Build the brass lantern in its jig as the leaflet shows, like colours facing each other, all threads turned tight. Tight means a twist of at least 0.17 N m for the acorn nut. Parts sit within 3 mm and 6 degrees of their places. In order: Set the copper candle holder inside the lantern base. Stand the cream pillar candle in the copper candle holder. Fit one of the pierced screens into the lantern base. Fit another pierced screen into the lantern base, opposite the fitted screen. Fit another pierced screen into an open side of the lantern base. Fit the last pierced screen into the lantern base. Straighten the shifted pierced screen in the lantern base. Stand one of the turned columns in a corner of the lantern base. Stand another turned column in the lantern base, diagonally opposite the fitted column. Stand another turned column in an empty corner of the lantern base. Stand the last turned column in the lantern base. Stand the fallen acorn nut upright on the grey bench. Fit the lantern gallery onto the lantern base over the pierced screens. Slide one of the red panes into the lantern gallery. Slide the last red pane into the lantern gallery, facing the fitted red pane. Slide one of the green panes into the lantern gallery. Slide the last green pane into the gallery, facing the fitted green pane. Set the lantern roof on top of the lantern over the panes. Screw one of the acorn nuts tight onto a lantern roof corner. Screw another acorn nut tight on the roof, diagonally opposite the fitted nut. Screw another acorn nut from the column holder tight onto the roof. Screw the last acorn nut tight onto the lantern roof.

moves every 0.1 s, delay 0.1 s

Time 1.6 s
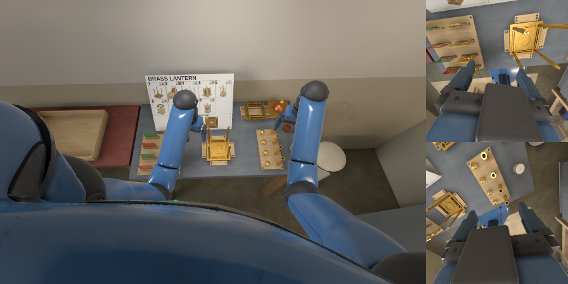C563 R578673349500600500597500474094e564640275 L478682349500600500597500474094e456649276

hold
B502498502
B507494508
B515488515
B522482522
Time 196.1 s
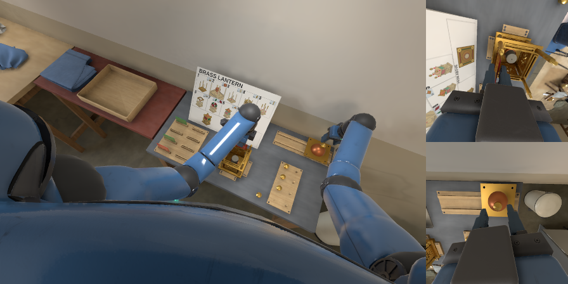C563 R637703352506598520597499474044e588632277 L532696346500600500456500410013e477642288

hold
hold
hold
hold
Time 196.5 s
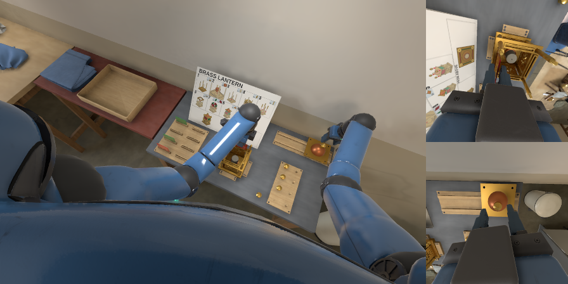C563 R637703352506598520597499474044e588632277 L532696346500600500456500410013e477642288

hold
hold
hold
L499490500
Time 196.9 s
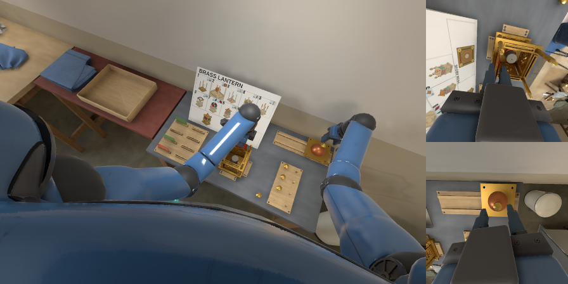C563 R637703352506598520597499474044e588632277 L532696346500600500456500410013e477642288

L498480500
L489472501
L477468501501500499509
L463476502502500499500
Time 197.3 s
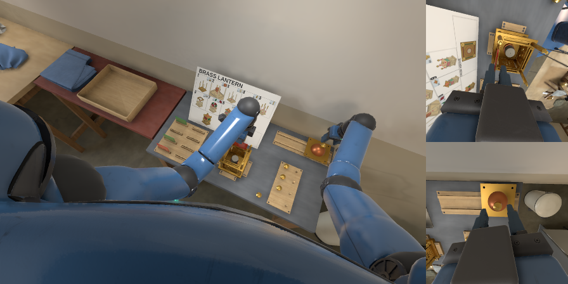C563 R637703352506598520597500474044e587632277 L529686347501600501455501410013e477643288

L453489503502500499500
L448498504502500499500
L448504504502500499500
L450508503
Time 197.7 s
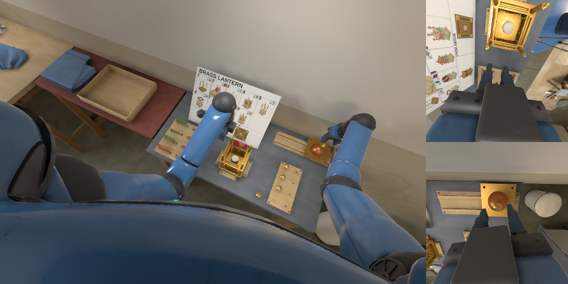C563 R637703352506598520597500474044e588632277 L508682348503600504456505411022e467647283

L451511503
L451513503
L452515503
L452518503500500501500
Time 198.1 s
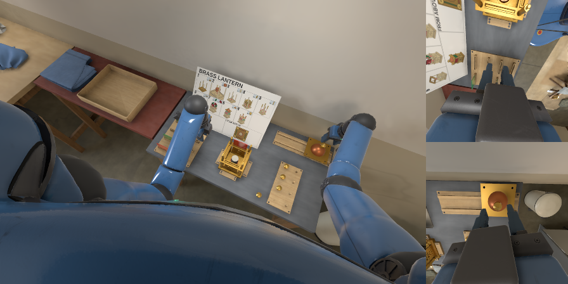C563 R637703352506598520597500474044e588632277 L486687350504600505456506411022e458649276

L452519503499500501500
L452520502
L453521502499500502500
L454521503498500502500
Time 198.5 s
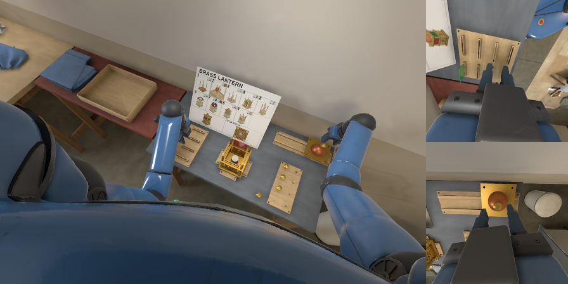C563 R637703352506598520597500474044e588632277 L465696351503600503456504411022e453650271

L454521503
L454521503499500502500
L457521502499500502500
L469519502
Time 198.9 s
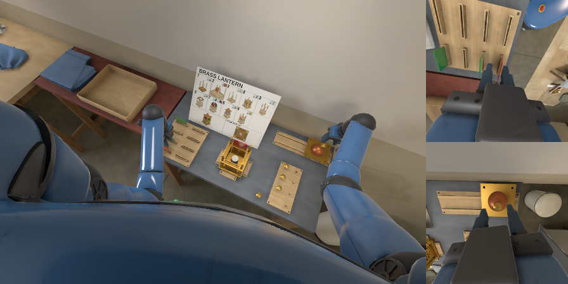C563 R637703352506598520597500474044e588632277 L444705352501600501455501411022e451650272

L482516501
L493509501
hold
hold
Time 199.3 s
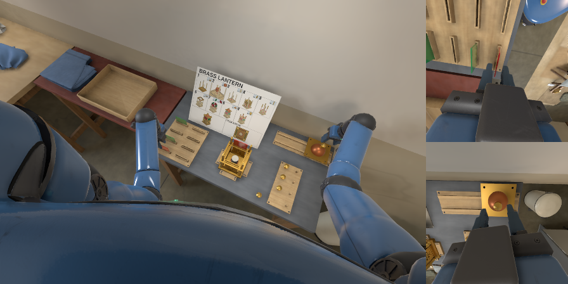C563 R637703352506598520597499474044e588632277 L437711353501600500455501410022e449650273

hold
L500500500499500500500
hold
L500500500500500500500
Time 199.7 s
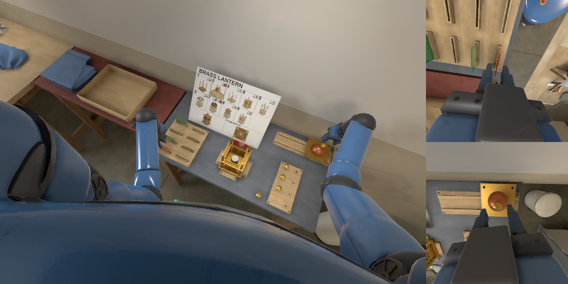C563 R637703352506598520597499474044e588632277 L437711353500600500455500410022e449650274

hold
hold
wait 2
L499507500
L499514499
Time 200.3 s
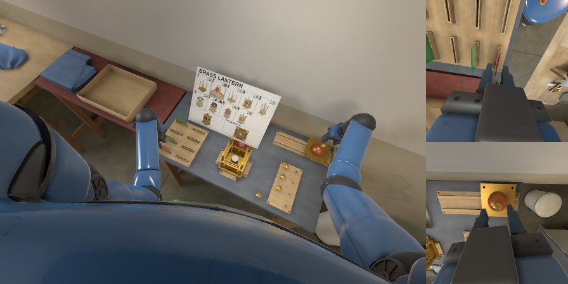C563 R637703352506598520597499474044e588632277 L437711353500600500455500410022e449650274

L500516499
L500514500
L500508501
hold
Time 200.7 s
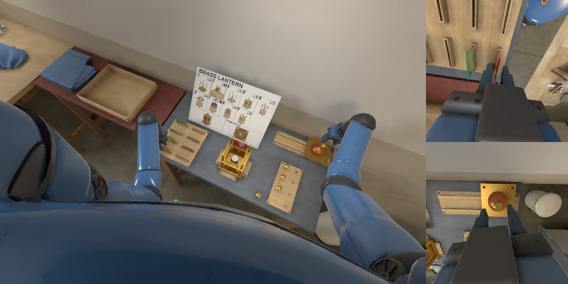C563 R637703352506598520597499474044e588632277 L437718353501600500455500410022e449650274

L500500499
L500500499500500500493
hold
hold
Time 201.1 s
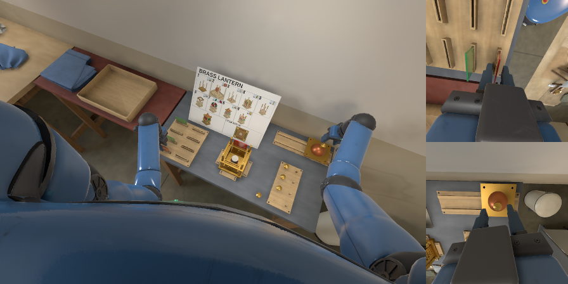C563 R637703352506598520597499474044e588632277 L437718353500600500455500410022e449650274

hold
hold
L500500500500500500494
hold
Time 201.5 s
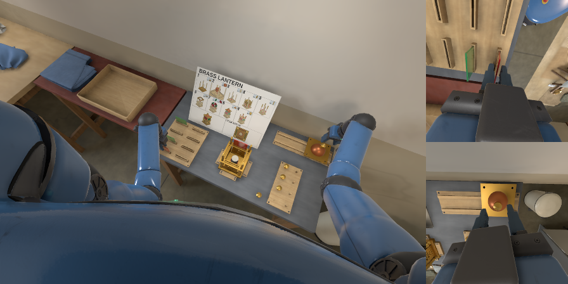C563 R637703352506598520597499474044e588632277 L437718353500600500455500410010e449650274

L500499500500500500497
hold
L500500500500500500497
hold
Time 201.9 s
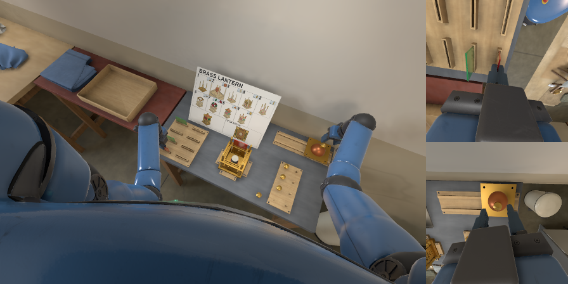C563 R637703352506598520597499474044e588632277 L437718353500600500455500410002e449650274

hold
L500499499500500500504
hold
L500500500
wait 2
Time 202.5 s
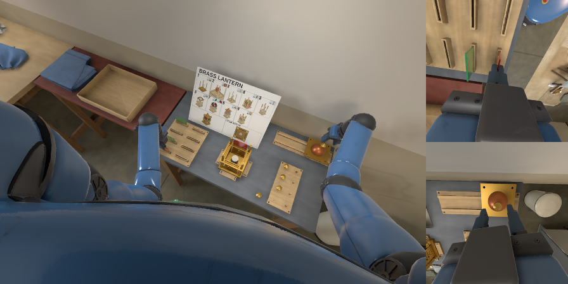C563 R637703352506598520597499474044e588632277 L437718353500600500455500410002e449650274

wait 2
L500489499
L501476499
L507463497
L516456492
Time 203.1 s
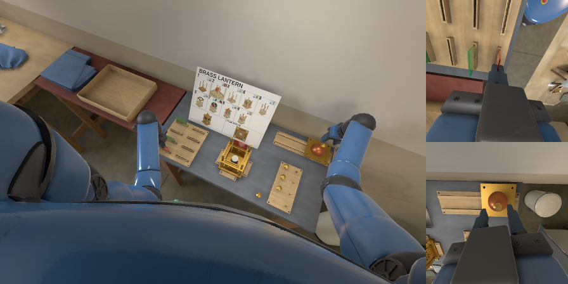C563 R637703352506598520597499474044e588632277 L438713352500600500455500410002e449650273

L528462486
L539472480
L546483477
L550491476
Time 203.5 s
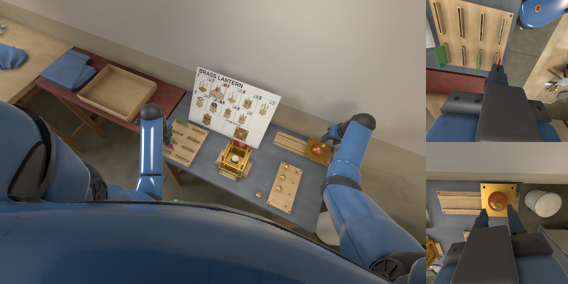C563 R637703352506598520597499474044e588632277 L449697347500600500455500410002e451650268

L551495476
L550496476
L550496476
L550496476
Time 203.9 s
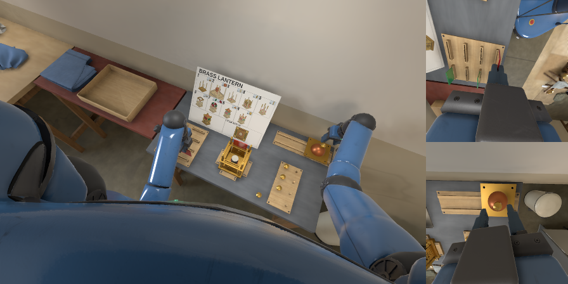C563 R637703352506598520597499474044e588632277 L471694337500600500455500411002e451651261

L550495476
L551495476
L551495476
L550495478
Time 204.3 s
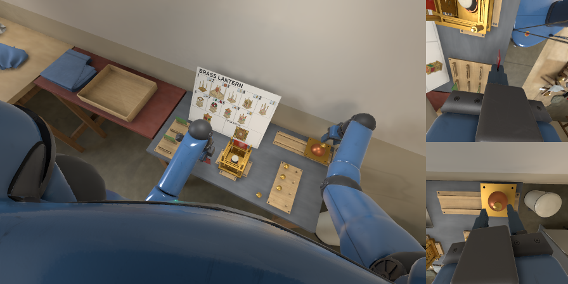C563 R637703352506598520597499474044e588632277 L493691326500600500455500411002e451651260

L547496483
L543497491
L534498504
L525500516
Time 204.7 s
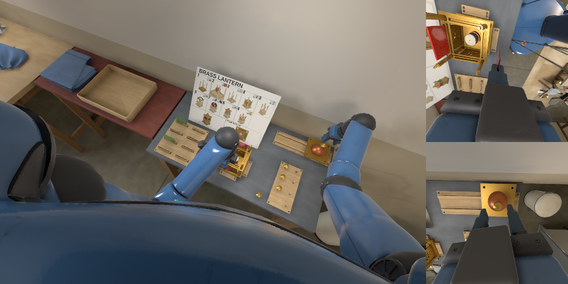C563 R637703353506598520597499474044e588632277 L514689319500600500455500411002e457650266

L516505517
L508509513
L503507507
hold
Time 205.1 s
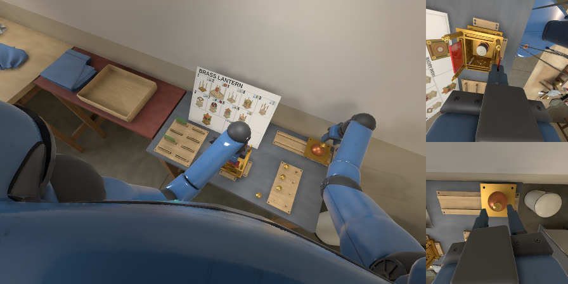C563 R637703352506598520597499474044e587632277 L521692325500600499455500410002e464649272

hold
hold
hold
hold
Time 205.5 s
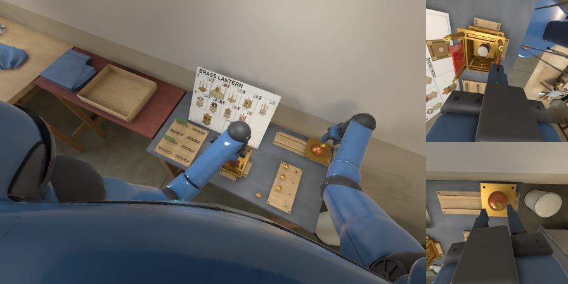C563 R637703353506598520597499474044e588632277 L522692326501600500455500410002e464649272

hold
L501500500
hold
hold
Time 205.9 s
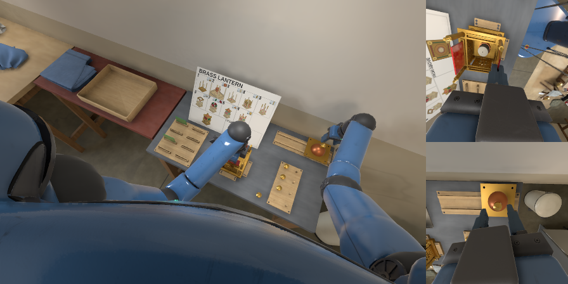C563 R637703352506598520597499474044e588632277 L522692325500600500455500410002e464649272

hold
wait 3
L499501500
L499502500
L499503500500500501500
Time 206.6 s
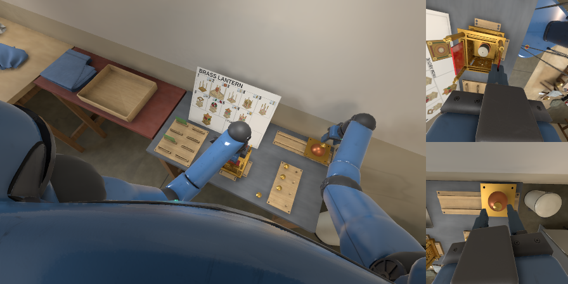C563 R637703352506598520597499474044e588632277 L522693326500600500455500410002e464649272

L499504500
L499505500
L499505500
L500504500
